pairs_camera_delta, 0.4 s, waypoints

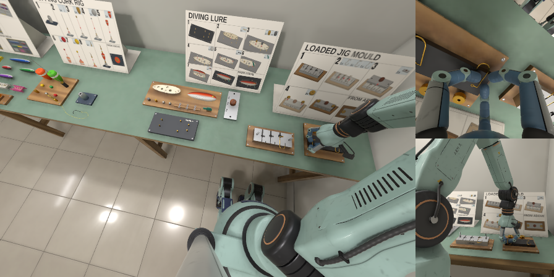R 475 27 634, -1 37 93, -98 -18 7, 16, tips 0 -16 132, 14 8 133, -14 8 133. Base. Camera 624, 0 -36 -93

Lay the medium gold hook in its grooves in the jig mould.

position x=+0 y=+0 z=+0 grip=-11 thumb thumb_x=+0 thumb_y=+6 thumb_z=+0 index index_x=-6 index_y=-4 index_z=+0 middle middle_x=+5 middle_y=-3 middle_z=+0 | base forward=+0 left=+0 turn_left=+0.0
